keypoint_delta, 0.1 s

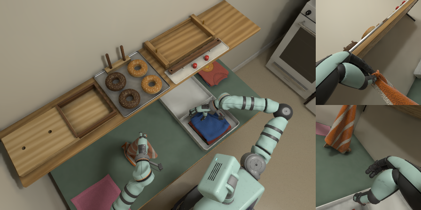R 215 1265 552, -23 94 -25, -95 -17 24, 49, tips 13 8 104, 18 70 105, 3 71 105. L -76 1094 373, -8 77 64, 9 64 -76, 0, tips 15 -36 103, 18 -49 105, 4 -46 103. Base. Camera 1473, -1 89 45, 100 1 0

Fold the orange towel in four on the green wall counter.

R492502497502498494493496495t500500500i500500500m500500500 L514472488503497504504497504t500488495i499512495m500503499 B500500500
